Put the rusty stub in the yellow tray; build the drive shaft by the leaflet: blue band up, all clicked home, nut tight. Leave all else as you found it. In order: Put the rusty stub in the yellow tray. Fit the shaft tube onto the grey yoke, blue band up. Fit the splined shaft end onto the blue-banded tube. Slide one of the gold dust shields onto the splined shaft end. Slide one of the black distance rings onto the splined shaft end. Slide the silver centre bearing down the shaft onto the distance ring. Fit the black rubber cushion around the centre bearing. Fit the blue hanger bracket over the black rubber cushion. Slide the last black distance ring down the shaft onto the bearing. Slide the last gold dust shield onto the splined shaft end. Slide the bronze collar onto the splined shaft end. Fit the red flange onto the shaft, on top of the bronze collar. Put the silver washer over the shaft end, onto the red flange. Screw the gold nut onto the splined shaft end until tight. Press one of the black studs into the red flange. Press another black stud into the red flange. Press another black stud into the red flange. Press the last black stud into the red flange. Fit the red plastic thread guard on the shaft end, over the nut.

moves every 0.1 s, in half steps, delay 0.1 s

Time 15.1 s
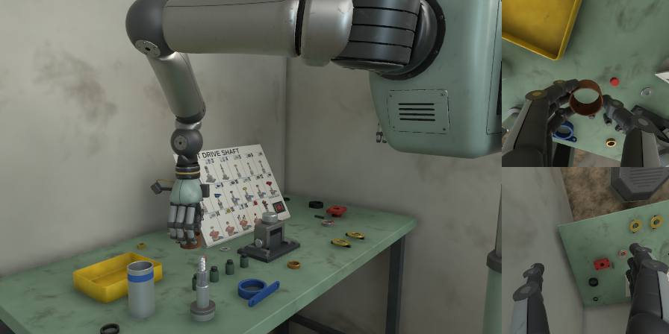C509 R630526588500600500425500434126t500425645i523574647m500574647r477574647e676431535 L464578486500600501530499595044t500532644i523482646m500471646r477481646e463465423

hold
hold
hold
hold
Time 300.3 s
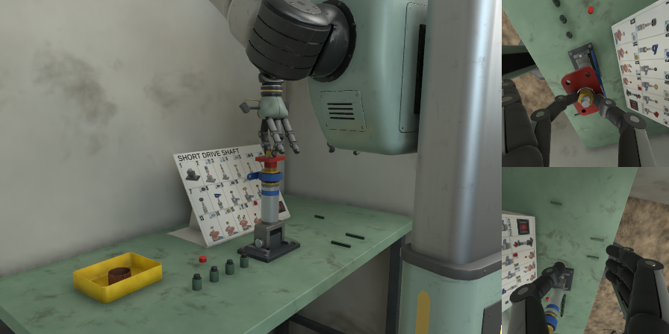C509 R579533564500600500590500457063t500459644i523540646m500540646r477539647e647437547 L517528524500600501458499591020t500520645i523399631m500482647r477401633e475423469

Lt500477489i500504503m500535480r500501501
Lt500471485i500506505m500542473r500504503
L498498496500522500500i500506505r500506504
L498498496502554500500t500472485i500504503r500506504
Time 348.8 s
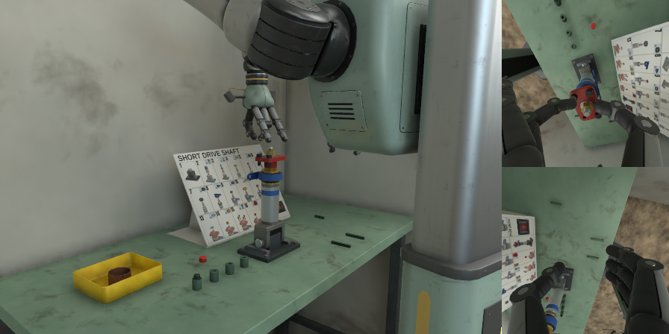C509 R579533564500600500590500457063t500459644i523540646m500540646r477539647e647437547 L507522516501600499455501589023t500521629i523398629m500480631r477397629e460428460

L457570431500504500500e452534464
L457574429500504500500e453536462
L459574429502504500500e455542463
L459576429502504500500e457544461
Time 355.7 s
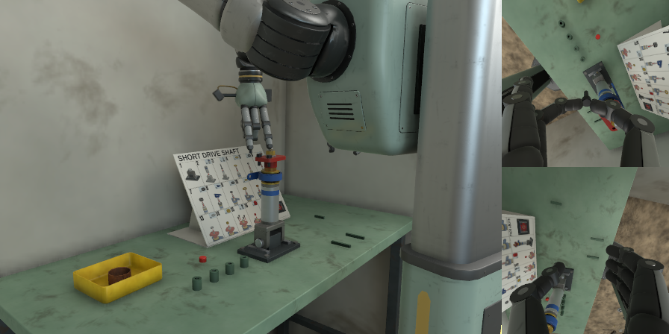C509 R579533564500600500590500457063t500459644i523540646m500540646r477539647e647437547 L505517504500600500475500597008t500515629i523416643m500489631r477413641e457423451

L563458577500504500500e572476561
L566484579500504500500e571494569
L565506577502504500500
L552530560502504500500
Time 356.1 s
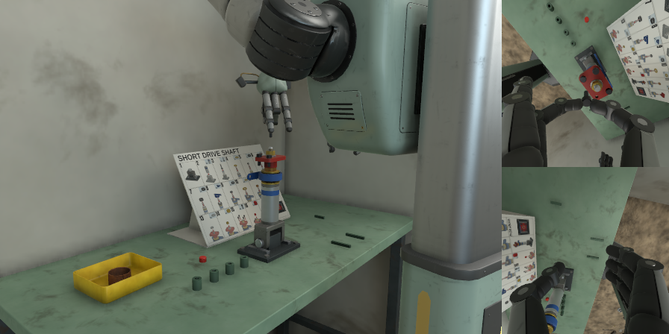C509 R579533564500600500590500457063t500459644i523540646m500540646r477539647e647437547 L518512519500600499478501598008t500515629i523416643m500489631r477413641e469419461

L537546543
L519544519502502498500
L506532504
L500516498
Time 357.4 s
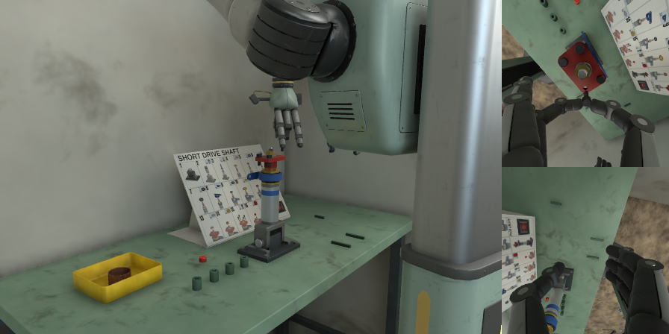C509 R579533564500600500590500457063t500459644i523540646m500540646r477539647e647437547 L525523527500600500480500598008t500515629i523416643m500489631r477413641e477426473

Li500502501
hold
L500502496
L501512492500500502500
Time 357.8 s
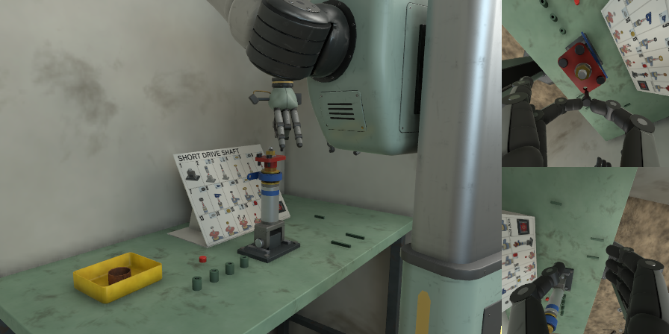C509 R579533564500600500590500457063t500459644i523540646m500540646r477539647e647437547 L525523527500600500480500598008t500515629i523417643m500489631r477413641e477426473

L501518492
L500516494
L500510496502500500500
hold
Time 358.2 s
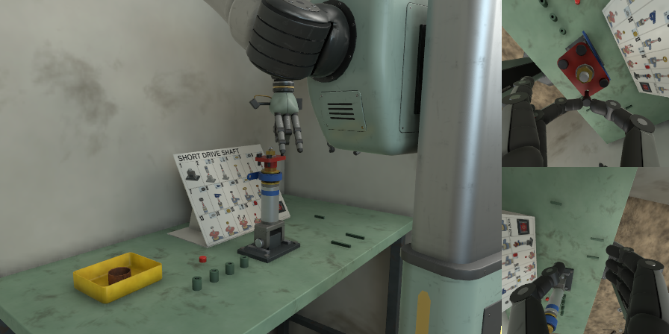C509 R579533564500600500590500457063t500459644i523540646m500540646r477539647e647437547 L525526527499600500480500598008t500515629i523418643m500489631r477413641e477428474

L498500498
hold
hold
L500508496
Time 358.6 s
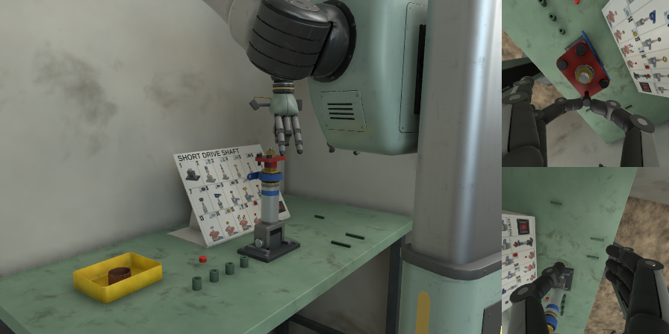C509 R579533564500600500590500457063t500459644i523540646m500540646r477539647e647437547 L525527527499600501480499598008t500515629i523418643m500489631r477413641e477428474

L500518496
L500522496
L500522496
L500518498
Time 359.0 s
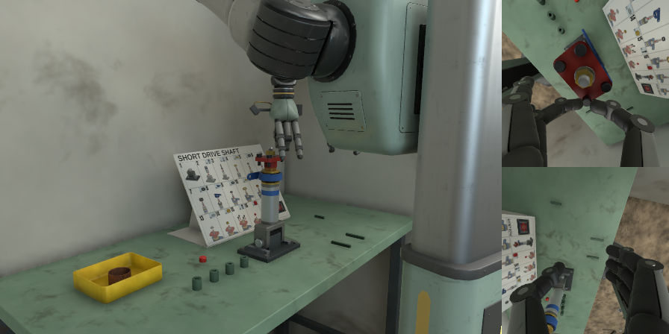C509 R579533564500600500590500457063t500459644i523540646m500540646r477539647e647437547 L525531527499600501480499598008t500515629i523418643m500489631r477413641e477431476

L500512496
L500516496
L500520496
hold
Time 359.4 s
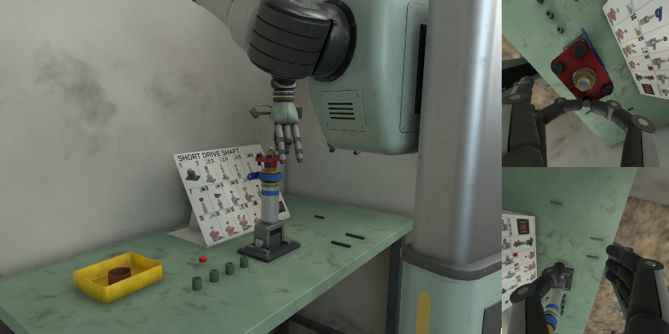C509 R579533564500600500590500457063t500459644i523540646m500540646r477539647e647437547 L525532527499600501480499598009t500516628i523418643m500489629r477413641e477431476

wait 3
L500508496
L500502496
L500496496
L500492496t500495499i500501500m500508497e506490498
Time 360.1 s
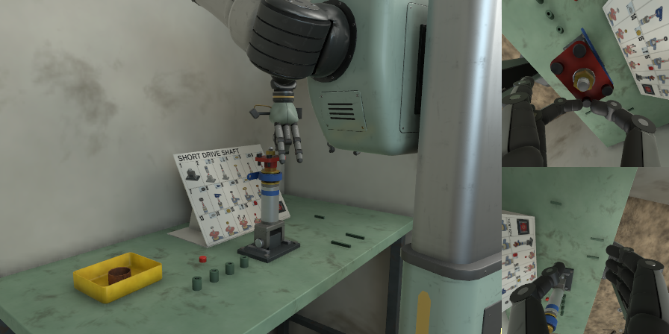C509 R579534564500600500590500457063t500459644i523540646m500540646r477539647e647437547 L525532527499600501480499598009t500516628i523418643m500489629r477413641e477432476

L500492496
hold
Lt500494497i500503501m500508496
hold
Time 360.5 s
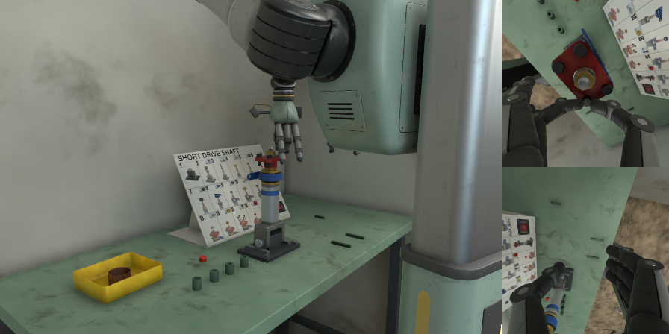C509 R579533564500600500590500457063t500459644i523540646m500540646r477539647e647437547 L525532527499600501480499598008t500516630i523421644m500490631r477413641e477430476

Lt500496498m500506497
Lt500499499i500499500m500502499
Lt500501500i500498499m500499500
hold
Lt500502500m500498500
hold
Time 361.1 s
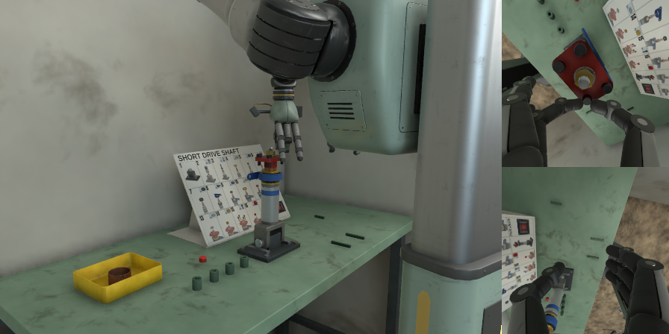C509 R579533564500600500590500457063t500459644i523540646m500540646r477539647e647437547 L525531527499600501480499598010t500517630i523419644m500489631r477413641e477430476

Lt500504500i500491495m500495500r500494496
Lt500503499i500487493m500495499r500492494
Lt500501499i500486492r500489492
Li500487491r500490492
L500496496i500491493r500492493
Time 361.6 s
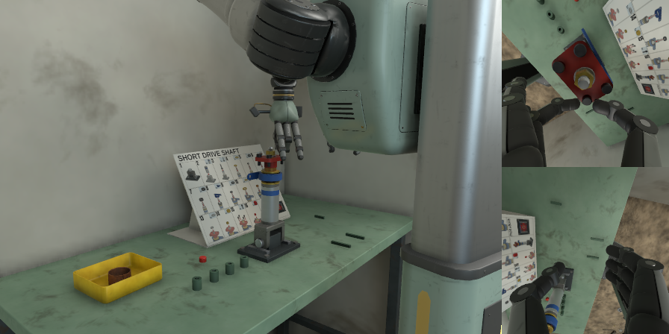C509 R579533564500600500590500457063t500459644i523540646m500540646r477539647e647437547 L525531527499600501480499598017t500519629i523408637m500484631r477406637e477430476

L500484498t500502500m500497500r500495496
L498468498t500501500i500496496m500498500r500496496
L498450496t500504500m500495500r500497498
L494444494500502500500t500504500i500498498m500495500r500496496
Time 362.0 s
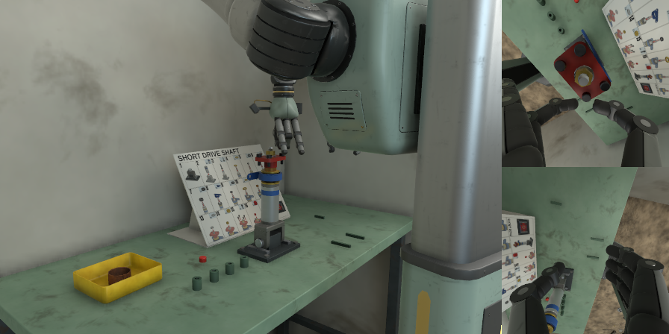C509 R579533564500600500590500457063t500459644i523540646m500540646r477539647e647437547 L525528527499600501480499598020t500520629i523399631m500482630r477401632e477428475

L475460488500506500500i500496496m500496500
L451486480500510500500i500496496r500498498
L426510471500514500500
L410526463500516500500i500496496
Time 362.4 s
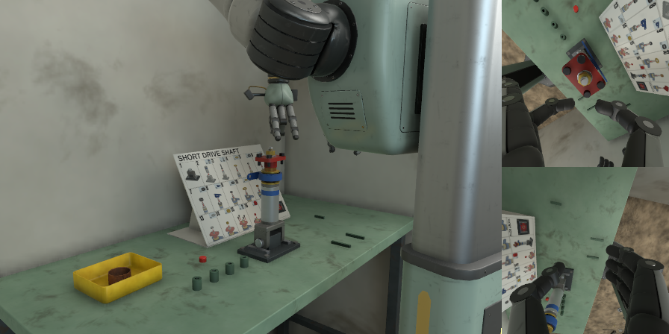C509 R579533564500600500590500457063t500459644i523540646m500540646r477539647e647437547 L518520524499600501486499599028t500523628i523401632m500478630r477397629e470424467

L407534461498518500500i500496496e443512458
L407538461498520500500i500496496e447514456
L409544459500520500500e447518456
L413548460500518500500
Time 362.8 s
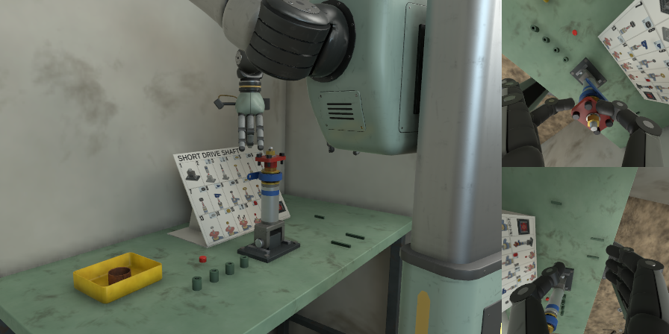C509 R579533564500600500590500457063t500459644i523540646m500540646r477539647e647437547 L499527518499600500498500600029t500524628i523401632m500477630r477397629e461426459

L415554458500518500500
L423560456500518500500i500496496
L435572459500518500500e454550471
L449584462500518500500e457566481
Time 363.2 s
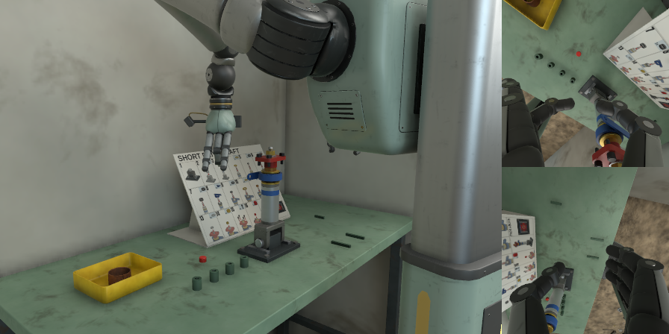C509 R579533564500600500590500457063t500459644i523540646m500540646r477539647e647437547 L481539509500600500512500599029t500524629i523401633m500477630r477397629e450432450

L464594471502518500500i500496496e464576493
L477600480502520500500e472584504
L487602489500518500500e479590513
L494606494500518500500i500496496e489592519
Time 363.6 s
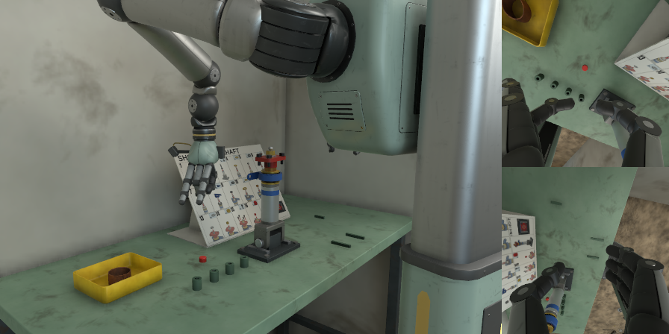C509 R579533564500600500590500457063t500459644i523540646m500540646r477539647e647437547 L472559503500600500526500597029t500524629i523402633m500477630r477397629e441448447

L498598498502518500500e493586514
L500592496502516500500e497578512
L502566496502510500500i500496496e499554508
L502538498502506500500
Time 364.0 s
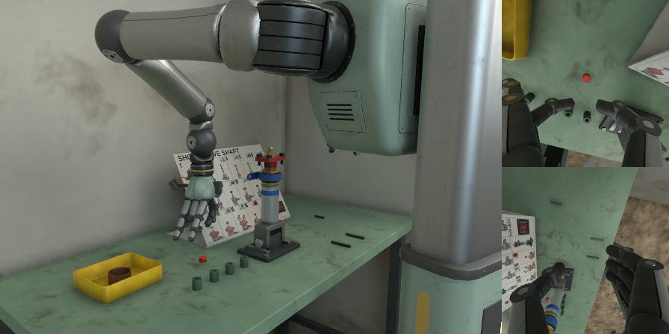C509 R579533564500600500590500457063t500459644i523540646m500540646r477539647e647437547 L471582503500600500539500592029t500524629i523402633m500477630r477397629e440467450

L500516498
hold
Li500496496
L500498498500502500500
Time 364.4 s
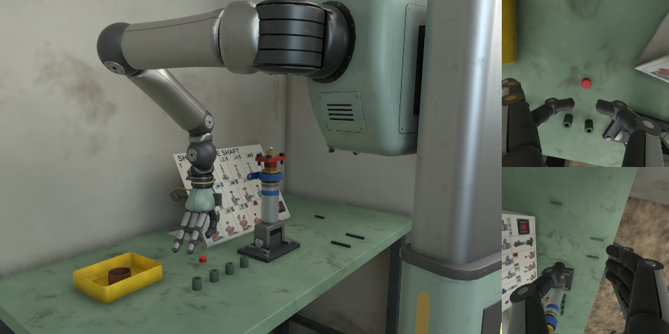C509 R579533564500600500590500457063t500459644i523540646m500540646r477539647e647437547 L471587503500600500541500591029t500524629i523402633m500477630r477397629e440470451

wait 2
Li500496496
hold
L502498498
hold
L502500500
Li500496496
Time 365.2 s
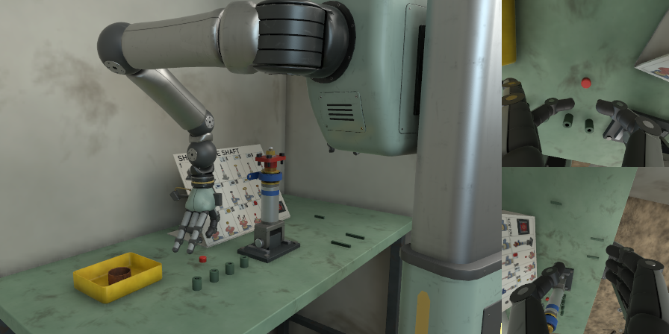C509 R579533564500600500590500457063t500459644i523540646m500540646r477539647e647437547 L471587503500600500542500591029t500524629i523403634m500477630r477397629e440470451

hold
hold
L498512498
L494530500i500496497e502532502
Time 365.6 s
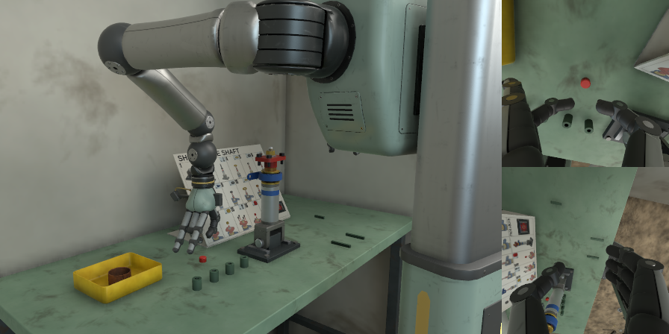C509 R579533564500600500590500457063t500459644i523540646m500540646r477539647e647437547 L471587503500600500542500591029t500524629i523403634m500477630r477397629e440470452

L492546499e502550500
L492552499e506548504
L496544500i500496496
L498526500i500496497
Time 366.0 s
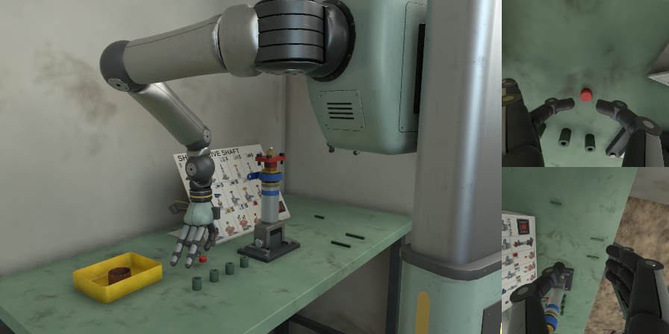C509 R579533564500600500590500457063t500459644i523540646m500540646r477539647e647437547 L470598503501600499542500591029t500524629i523401632m500477630r477397629e441479452

L500512498
L500502498
hold
Lt500498500m500502500
Lt500495500m500505500
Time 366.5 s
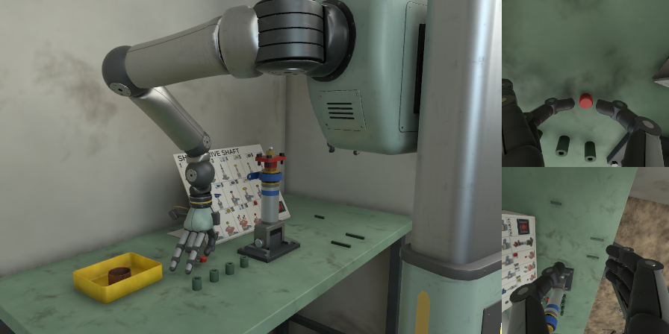C509 R579533564500600500590500457063t500459644i523540646m500540646r477539647e647437547 L470600503500600500542500591029t500524629i523397629m500477630r477397629e441481452

hold
Lm500505500
Lt500497500m500505500
Lm500505500
